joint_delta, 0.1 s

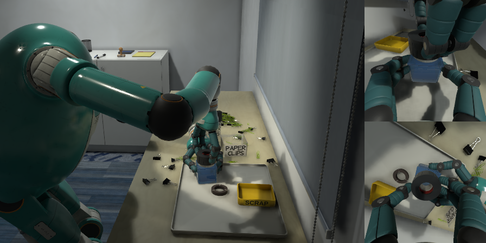R joints 75 69 -51 115 82 -93 -38, 453 -231 90, -1 1 -100, -16 99 1, 50, tips 0 -33 145, 12 34 146, -12 34 146. L joints 59 4 -30 66 91 -60 13, 456 -217 38, -16 -95 -26, -99 16 1, 51, tips 0 35 145, 12 -33 146, -12 -34 146. Torso joints 413. Base. Camera 129 -1133 558, 25 90 -35, 96 -27 -2

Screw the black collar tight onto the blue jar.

R488493515503489483782484t500519495i500484497m500483497 L499501500502500499501485t500464486i500528492m500528492 B500500500
